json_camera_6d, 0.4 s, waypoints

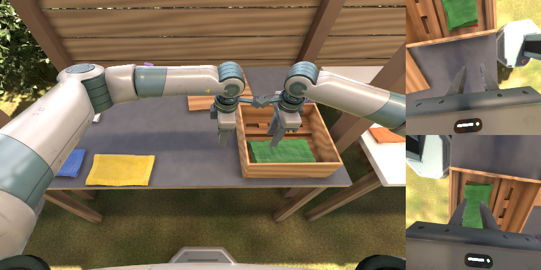R 249 10 719, 0 58 81, 0 -81 58, 39. L 68 11 718, 0 58 82, 0 82 -58, 40. Base. Head 0 54. Camera 755, 0 -58 -81
{"right": {"position": [0.249, 0.010, 0.719], "rotation": [-1.000, 0.003, 0.000, -0.003, -0.815, 0.580], "gripper": 0.039}, "left": {"position": [0.068, 0.011, 0.718], "rotation": [1.000, 0.000, -0.001, -0.001, 0.816, -0.578], "gripper": 0.040}, "base": [0.000, 0.000, 0.000], "head": [0.000, 0.948]}

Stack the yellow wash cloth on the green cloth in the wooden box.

{"right": {"position": [0.249, 0.010, 0.719], "rotation": [-1.000, 0.004, 0.001, -0.003, -0.815, 0.580], "gripper": 0.039}, "left": {"position": [0.067, 0.011, 0.718], "rotation": [1.000, -0.001, -0.003, -0.001, 0.816, -0.578], "gripper": 0.040}, "base": [0.000, 0.122, -0.003], "head": [-0.002, 0.949]}
